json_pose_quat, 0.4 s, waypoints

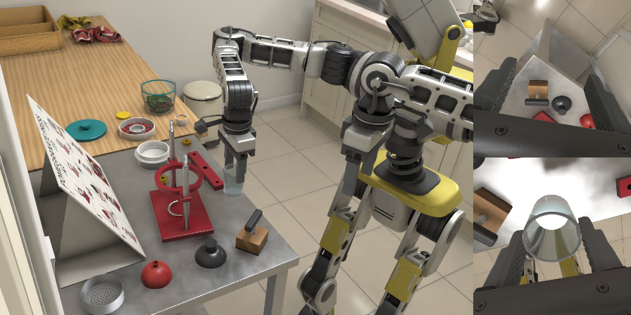R 395 -241 144, -1 0 -100, -32 -95 1, 54. L 390 81 302, 0 0 -100, 98 17 0, 72. Base. Camera 1046 414 803, -59 -59 -56, -73 69 4
{"right": {"position": [0.395, -0.241, 0.144], "rotation": [0.003, 0.987, -0.161, -0.002], "gripper": 0.054}, "left": {"position": [0.390, 0.081, 0.302], "rotation": [0.001, -0.643, -0.766, 0.000], "gripper": 0.072}, "base": [0.000, 0.000, 0.000]}

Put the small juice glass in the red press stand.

{"right": {"position": [0.445, -0.288, 0.217], "rotation": [0.002, 0.984, -0.179, -0.003], "gripper": 0.049}, "left": {"position": [0.390, 0.080, 0.302]}}
